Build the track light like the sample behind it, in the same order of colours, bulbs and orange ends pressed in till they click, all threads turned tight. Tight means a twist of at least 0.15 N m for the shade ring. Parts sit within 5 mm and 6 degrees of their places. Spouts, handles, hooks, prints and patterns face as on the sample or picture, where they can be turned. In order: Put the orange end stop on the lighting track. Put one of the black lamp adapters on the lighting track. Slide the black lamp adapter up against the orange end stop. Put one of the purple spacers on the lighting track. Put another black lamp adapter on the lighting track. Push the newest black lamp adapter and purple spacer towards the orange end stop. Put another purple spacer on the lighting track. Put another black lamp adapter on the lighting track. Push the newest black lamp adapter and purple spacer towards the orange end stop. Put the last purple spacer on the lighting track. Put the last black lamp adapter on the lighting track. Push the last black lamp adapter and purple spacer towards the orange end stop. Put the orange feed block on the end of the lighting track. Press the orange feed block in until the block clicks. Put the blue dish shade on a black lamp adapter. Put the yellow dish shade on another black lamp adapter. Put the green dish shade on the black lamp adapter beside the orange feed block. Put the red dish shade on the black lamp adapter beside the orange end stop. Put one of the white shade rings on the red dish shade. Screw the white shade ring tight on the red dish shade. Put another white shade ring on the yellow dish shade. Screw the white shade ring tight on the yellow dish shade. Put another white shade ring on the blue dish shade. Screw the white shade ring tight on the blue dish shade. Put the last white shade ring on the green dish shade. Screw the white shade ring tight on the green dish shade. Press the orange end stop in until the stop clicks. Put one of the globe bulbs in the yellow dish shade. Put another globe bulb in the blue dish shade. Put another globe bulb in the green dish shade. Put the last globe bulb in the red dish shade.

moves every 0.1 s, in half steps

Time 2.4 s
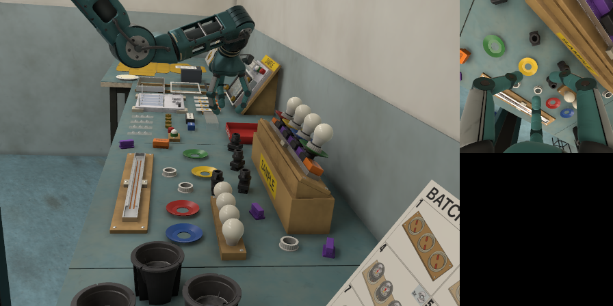C520 R502574560503600504532503405053t500465652i530517652m470517652e448531510

R477456622502490502500
R469458609496480501500
R469468591494478503500
R477482561494482503500
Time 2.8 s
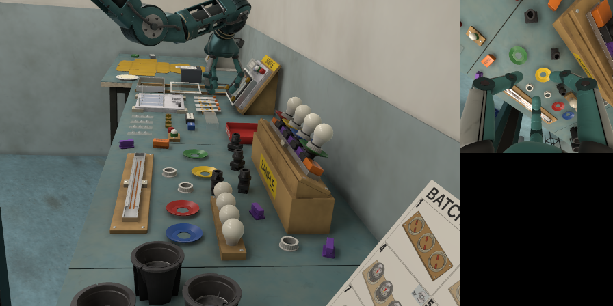C520 R496566582500600501544501410053t500465652i530517652m470517652e452521524

R487494533
R494502511500496500500
hold
hold
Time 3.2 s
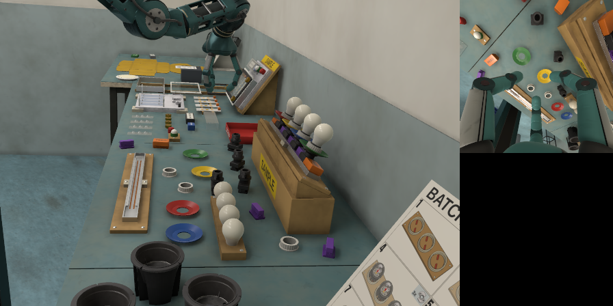C520 R495566584500600500547500412053t500465652i530517652m470517652e452518528

hold
hold
R500500500 B499500503
B498500511
